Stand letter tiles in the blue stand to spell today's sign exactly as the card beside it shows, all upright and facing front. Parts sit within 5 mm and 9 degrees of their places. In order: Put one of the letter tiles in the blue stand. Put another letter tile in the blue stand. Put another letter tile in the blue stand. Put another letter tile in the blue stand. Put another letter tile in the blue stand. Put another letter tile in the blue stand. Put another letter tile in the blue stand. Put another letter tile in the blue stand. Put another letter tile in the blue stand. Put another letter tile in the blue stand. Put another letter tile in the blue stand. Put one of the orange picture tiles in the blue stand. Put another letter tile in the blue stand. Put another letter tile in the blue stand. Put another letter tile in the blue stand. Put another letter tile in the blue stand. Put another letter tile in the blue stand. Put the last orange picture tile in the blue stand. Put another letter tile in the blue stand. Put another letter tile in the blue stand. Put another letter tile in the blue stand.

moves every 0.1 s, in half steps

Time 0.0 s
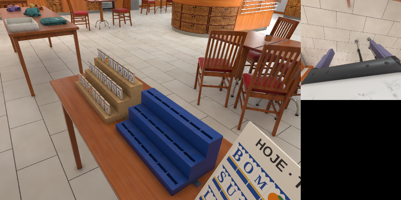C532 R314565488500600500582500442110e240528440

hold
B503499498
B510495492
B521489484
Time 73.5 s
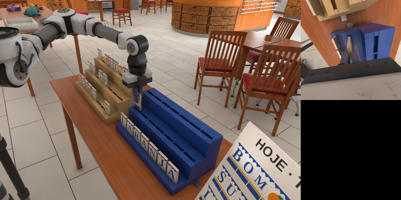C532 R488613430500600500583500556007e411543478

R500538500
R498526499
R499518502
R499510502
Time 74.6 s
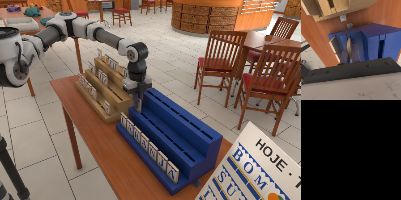C532 R488619430500600500583500555015e412546478

hold
hold
hold
R500486500
R500462500
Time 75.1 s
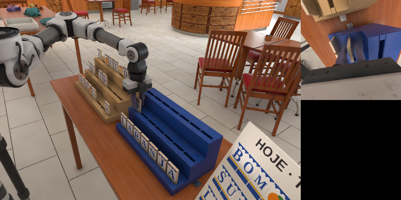C532 R488618430500600500583500555026e412546478

R500434500
R500410500
R495400511
R488402527
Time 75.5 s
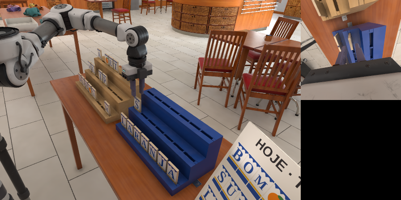C532 R488601431501600500583499555026e409538477

R475420550
R464442574
R454466591
R451482599
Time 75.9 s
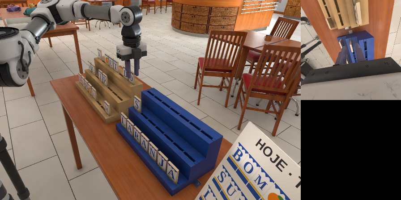C532 R481589444501600500583499556026e396534478

R451490599
R452494601
R452494601
R450496600
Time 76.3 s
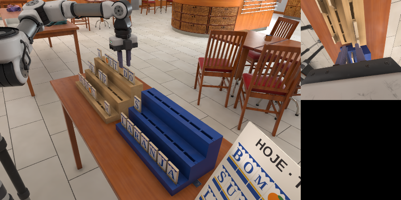C532 R471587465501600500583500556026e382537478

R451496599
R451496599
R450496600
R450498600
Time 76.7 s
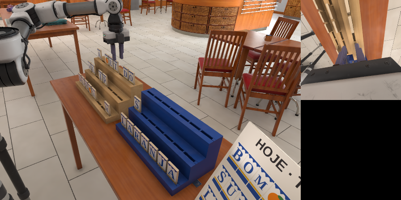C532 R462586485500600500583500555026e372539477

R452502597
R454510593
R463520578502500501500
R474528552
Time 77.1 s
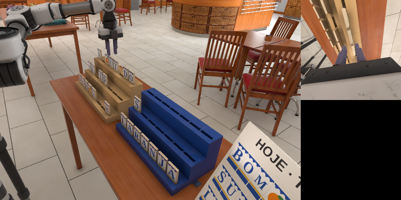C532 R453588504500600500583500556026e367542477

R488524527
hold
R499502502
hold
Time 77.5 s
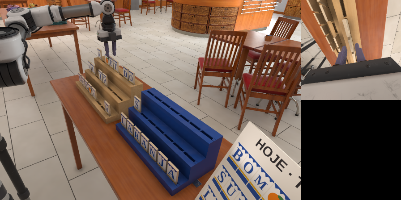C532 R451591507500600500583500555026e366544477

hold
R502526501
R503550499
R501560498
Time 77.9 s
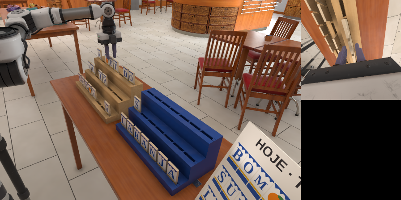C532 R451596507500600501583500555026e366546477

R500550500500500500474
R500532500
R500516500
hold
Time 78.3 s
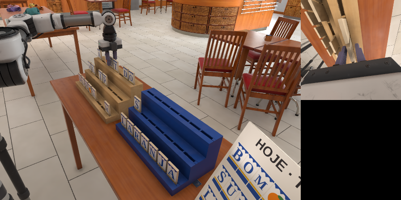C532 R451603507500600501583500555026e365549477

hold
hold
hold
hold
hold
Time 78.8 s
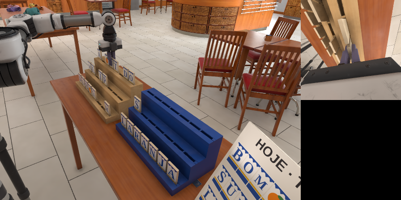C532 R451603507500600501583500555007e365549477

R500472500
R500442500
R500410500
R501394498
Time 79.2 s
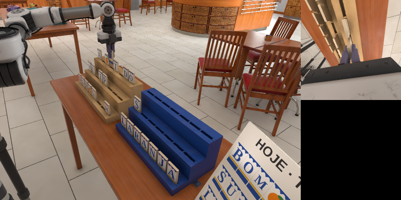C532 R451590507500600501583499555007e366545477

R502384495
R507388485
R522412455
R538442425
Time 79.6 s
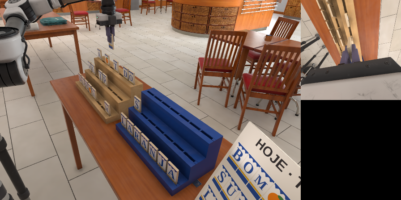C532 R454570501500600501583499556007e369534475

R550472404
R552492399
R554504395
R554510395
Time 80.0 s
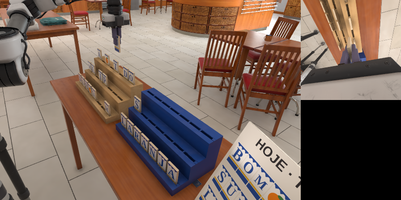C532 R464568480500600501583499556007e375529475

R554512395
R554512395
R554512395
R553512397
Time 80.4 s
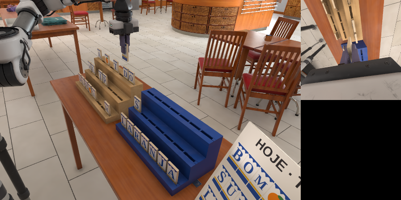C532 R475571459500600501583500556007e385527475

R553512397
R553512397e577494495
R554514395e588518500
R553518397e594522496
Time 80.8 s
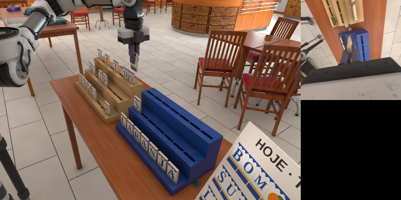C532 R486574438500600501583500556007e401526474

R552530399
R546544407
R535568428
R522592455
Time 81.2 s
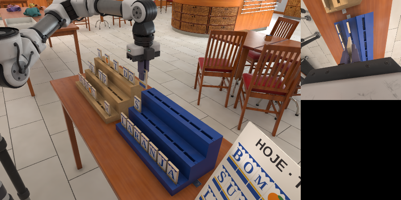C532 R494585421500600501583500556007e418528472

R511608481
R502606495
R500586500
R500560500
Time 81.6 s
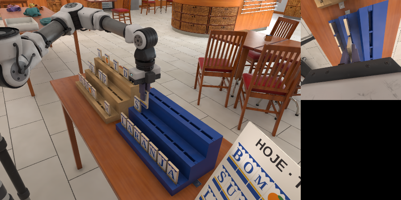C532 R495604419500600500583500555007e422537473

R500532500
hold
hold
hold
hold
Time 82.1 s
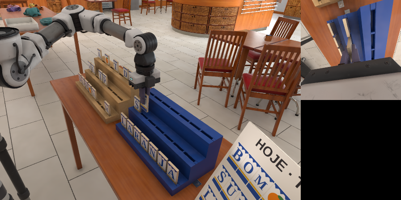C532 R495607419500600500583499555007e423539473

R501528503499498502500
R501552503
R500556500
R500538500
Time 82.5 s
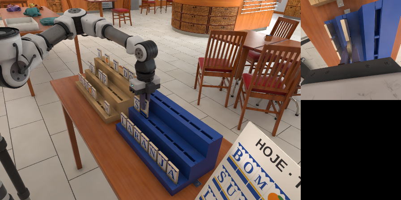C532 R495615420499600500583501556007e424543474

R500524500
R500518500
hold
hold
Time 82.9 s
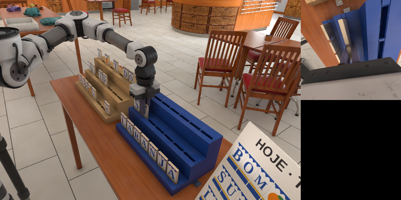C532 R495618419499600500583500556007e424545474

hold
R500502500500500500519
hold
hold
hold
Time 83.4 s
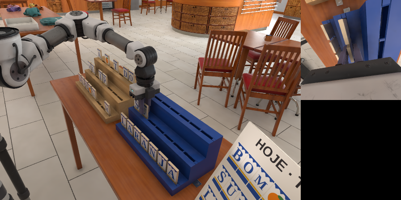C532 R495619419500600500583500556024e424545474

hold
hold
R500486500
R500464500
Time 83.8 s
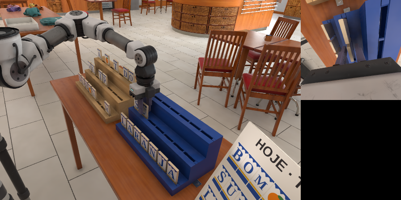C532 R495617419500600500583500556026e424544474

R497438503
R490416507500502500500
R470420517
R440444535
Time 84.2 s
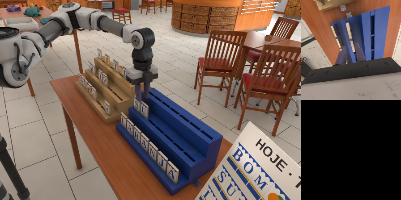C532 R491602422500600500583500555026e419537474

R419476547
R410500554
R408516553
R408526553500500500500
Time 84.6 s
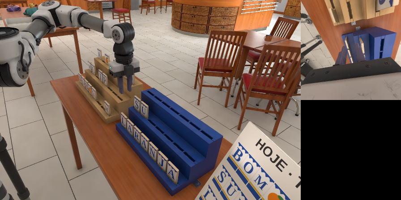C532 R473602432500600500583500555026e398537478

R411532552
R413540551
R423552544
R437564537
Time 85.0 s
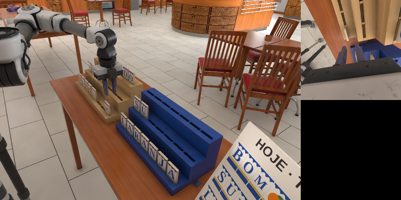C532 R457611442501600500583500555026e376542478

R458566525
R479558512e475534502
R493538501
R498518499
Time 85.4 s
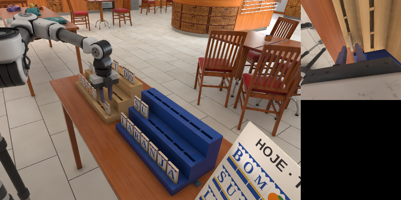C532 R452622445500600500583500555026e369548478

R500504500
hold
hold
R502524501
R502550501
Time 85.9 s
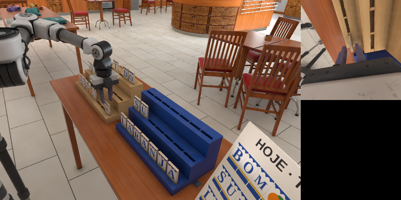C532 R452623445500600500583500555026e370549479

R500560500
R500550500500500500474
R500532500
R500514500
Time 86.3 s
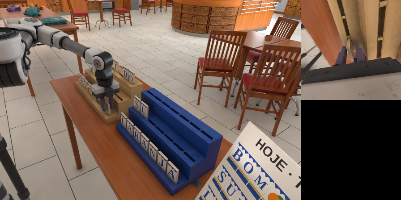C532 R453633445500600500583500555026e371554479

R500504500
hold
hold
hold
hold
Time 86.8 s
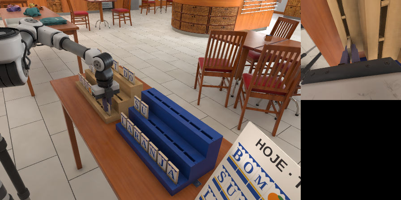C532 R453634445500600500583500555007e371554480

R500474500
R500444500
R503412497
R510398493
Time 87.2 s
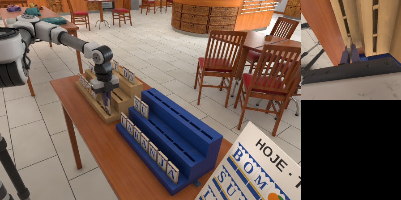C532 R453624445500600500583500555007e370549479

R526396481
R545404468
R563416454
R573426450
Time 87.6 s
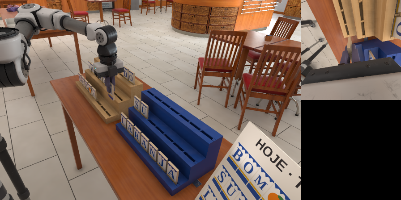C532 R461604439500600500583500555007e379539478

R578434445
R579438441
R582440440499500497500
R582442440e601478480
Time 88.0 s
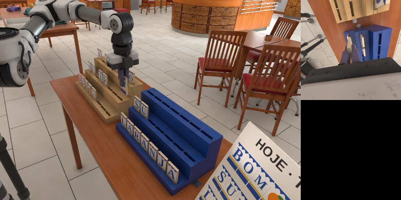C532 R477591427500600500583500555007e400531476

R582444440e609506481
R582448440e608504474
R587462438e608492461
R584482439
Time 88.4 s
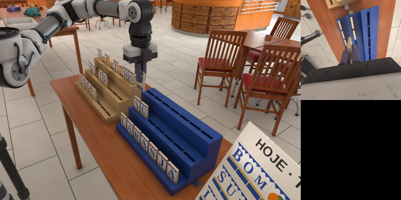C532 R494581415500600500583500556007e422530471

R562530456
R534578478
R511608494
R503608499
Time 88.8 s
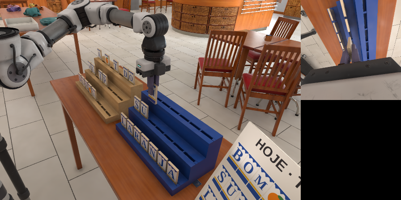C532 R502593409500600500583500555007e433534467

R498586499
R498560499
R498532499
R500512500502500501500
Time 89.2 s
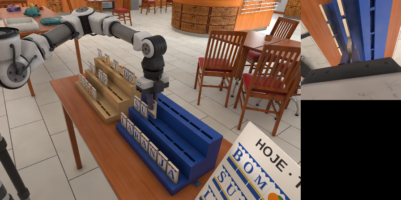C532 R502607408501600500583499555007e434541469

hold
hold
hold
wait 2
R499498502
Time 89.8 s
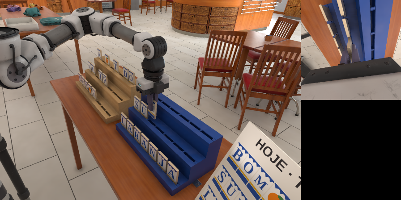C532 R502607408500600501583499555007e434540468

hold
hold
hold
R501528498
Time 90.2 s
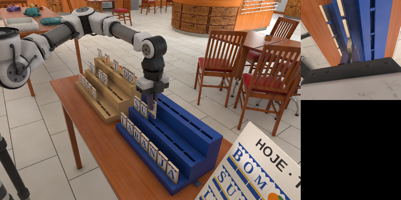C532 R502607409501600501583499555007e434540468

R501552498
R501556498
R500540500
R500526500
